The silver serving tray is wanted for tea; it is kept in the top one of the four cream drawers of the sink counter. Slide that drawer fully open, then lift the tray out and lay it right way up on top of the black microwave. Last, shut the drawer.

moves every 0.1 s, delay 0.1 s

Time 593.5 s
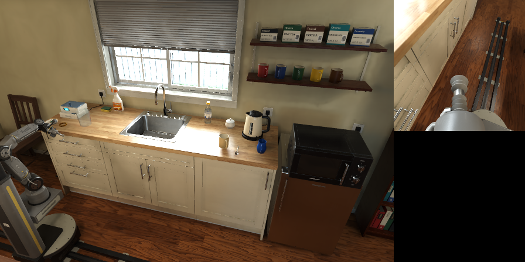C531 R230759673584554501522468408040e169740587

hold
R500498500
R500493500e500493500
R500487500e500486500
R500482500e500481500
R500477500e500480500
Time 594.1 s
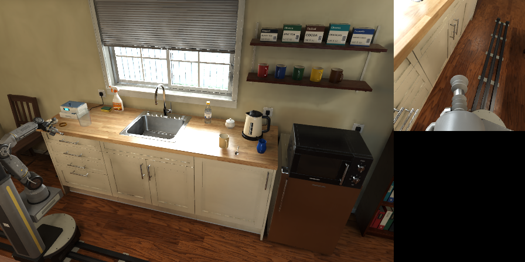C531 R230755673584554501522468408040e169737587

R500475500e500480500
R500478500e500480500
R500480500e500480500
R500481500e500480500
R500481500e500480500
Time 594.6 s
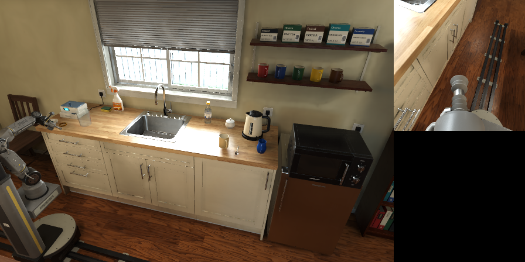C531 R230742673584554501522468408040e169725587

R500480500e500480500
R500480500e500480500
R500480500e500480500
R500480500e500480500
R500481500e500480500
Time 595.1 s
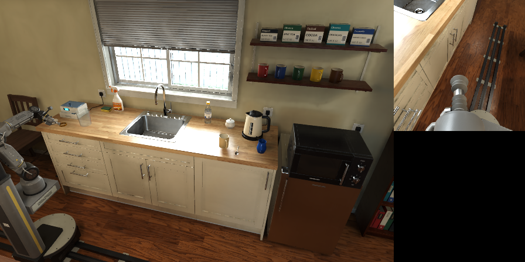C531 R230731673584554501522468408040e169714587

R500480500e500480500
R500481500e500480500
R500487500e500480500
R500494500e500488500
R500498500
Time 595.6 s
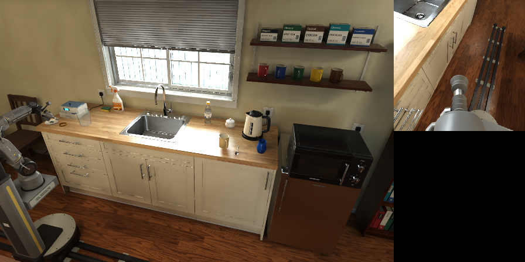C531 R230722673584554501521468408040e169703587

hold
hold
hold
B500499501
B500495506
B500487516
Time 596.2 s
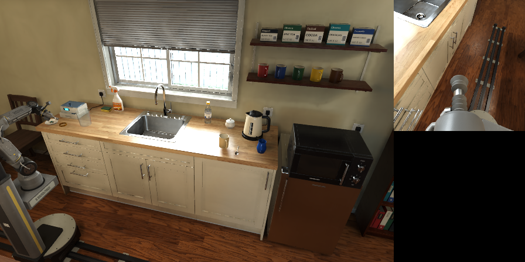C531 R230722673584554502522468408040e169702587

B499478528
B498469538
B497461547
B495454555
B492448563
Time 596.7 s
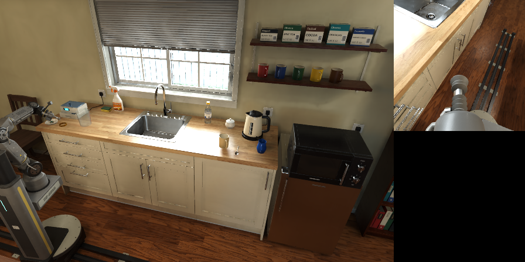C531 R233722674583554513534468412040e183702582

B489443569
B486440573
B481438575
B476439576
B473440576
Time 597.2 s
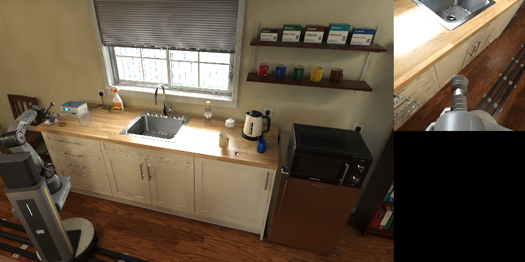C531 R240722672577554535557468424040e216702570

B472443574
B470448571
B469455566
B470461560
B473468552
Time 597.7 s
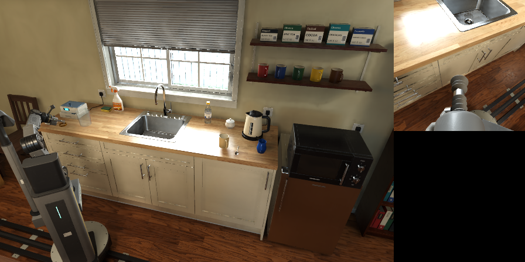C531 R246722663565554553574468441040e252702558

B477475543
B482481533
B487487522
B493494512
hold
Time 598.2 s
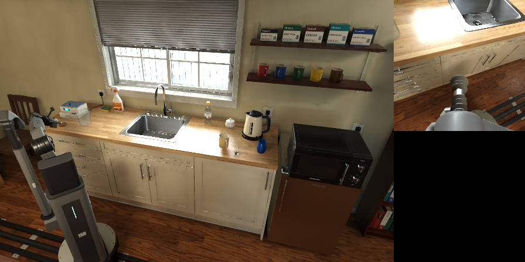C531 R249722655556554563583468453040e270702553

hold
hold
hold
R499504503500499499500
R498510506500498498500
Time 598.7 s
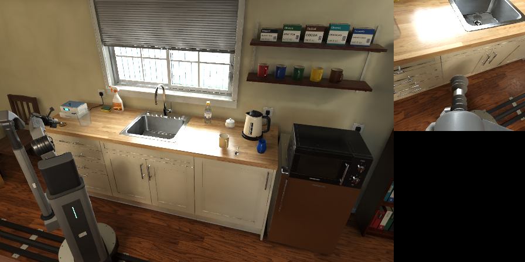C531 R248722655556554563583468454040e271702552

R497516510501498496500
R496522514501497494500
R495529519501495493500
R493535523501493492500
R492540526501493490500
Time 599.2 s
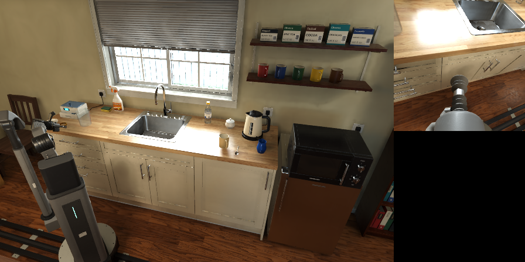C531 R246734663557547568582460459040e269701558

R492543528502493490500
R492544528502492490500
R492543527502492489500
R492543528502492489500
R492543528501492489500
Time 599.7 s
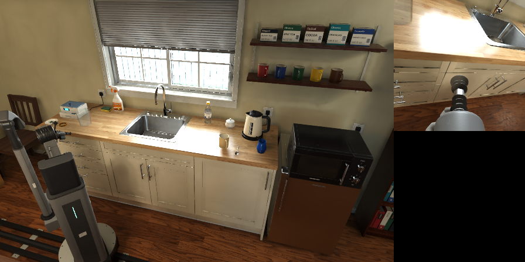C531 R242758678555533577577445468040e263699578

R492543527501491488500
R492543528502491487500
R492543528503490487500
R492543528502489487500
R492543527502490486500
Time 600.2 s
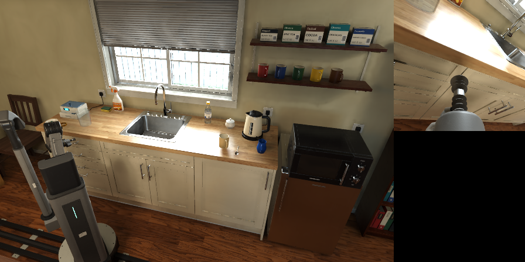C531 R238780693548519585568430478040e256706608

R492542528503490485500
R493540529502490486500
R496538530502491488500e492535537
R497533530502492490500e494533532
R499527528501494492500
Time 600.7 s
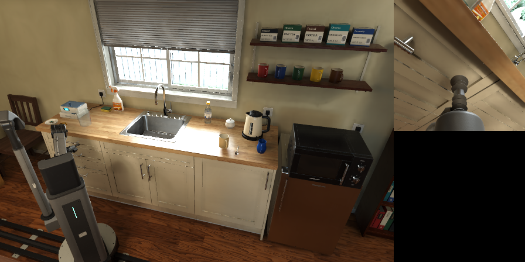C531 R234805710534504594549414486040e249725633

R500520523501496494500
R500515519501497495500
R500510514500498497500
R501506510500498499500
hold
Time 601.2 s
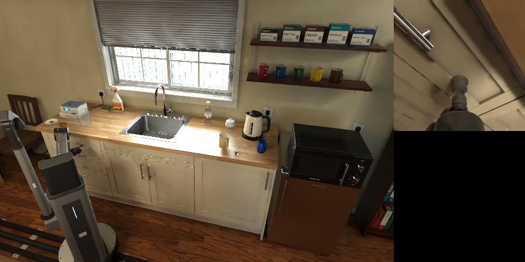C531 R234814721528500596542410488040e247737642

R500501501500500500500
hold
hold
R502500504500500500460
R503499510
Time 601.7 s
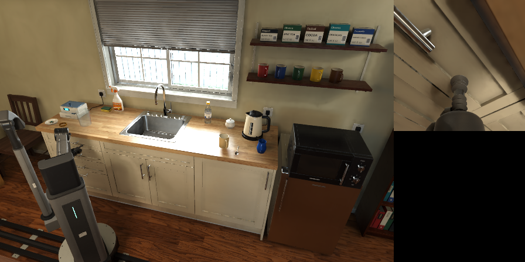C531 R234815722527500596542410488040e247737643

R504499515
R505499518
R505500516
R504499513
R503500510
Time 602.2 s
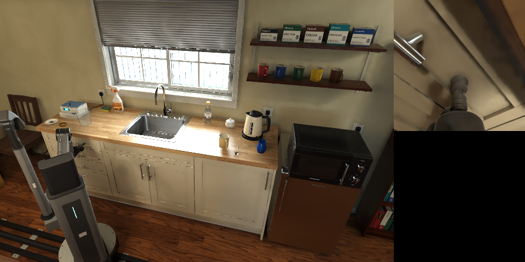C531 R236814730527500596542410488000e248740645

R502500507
R501500504
R500500502
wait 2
R499500498
R497500493
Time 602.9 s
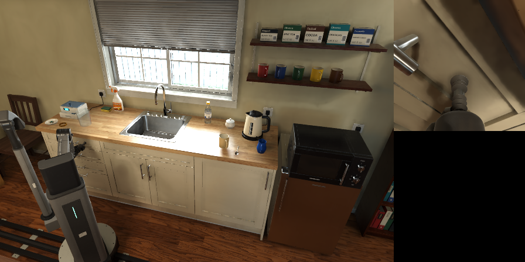C531 R237814732527500596542410488000e249741645

R495500485
R493500477
R490500467
R488500461
R487500459
